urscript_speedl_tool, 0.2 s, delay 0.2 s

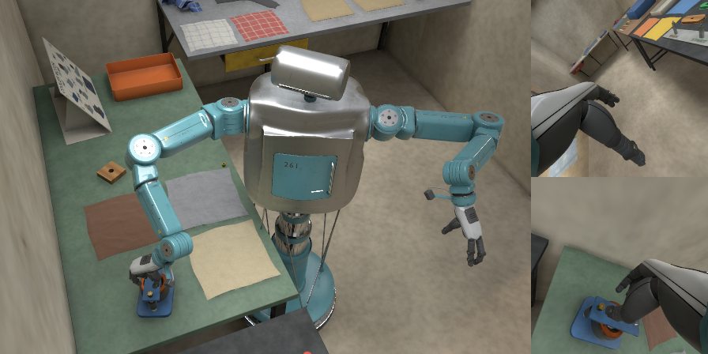R -306 1341 802, 0 100 -1, -98 0 17, 18, tips 15 24 124, 15 71 125, 6 44 74. L 586 1179 845, 0 100 0, -44 0 90, 96, tips 15 12 123, 21 -106 124, 4 -106 125. Base. Camera 1512, 2 73 68, 100 -3 0

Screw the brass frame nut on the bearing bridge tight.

speedl(in_tool([0.000, 0.001, 0.013, 0.00, -0.01, -0.69]), a=5) # right
rq_move(206) # right
set_thumb([0.000, 0.000, 0.000]) # right
set_index([0.000, 0.000, 0.000]) # right
set_middle([0.000, 0.000, 0.000]) # right
speedl(in_tool([0.000, 0.000, 0.000, 0.00, 0.00, 0.00]), a=5) # left
rq_move(0) # left
set_thumb([0.000, 0.000, 0.000]) # left
set_index([0.000, 0.000, 0.000]) # left
set_middle([0.000, 0.000, 0.000]) # left
set_base([0.000, 0.000, 0.00])
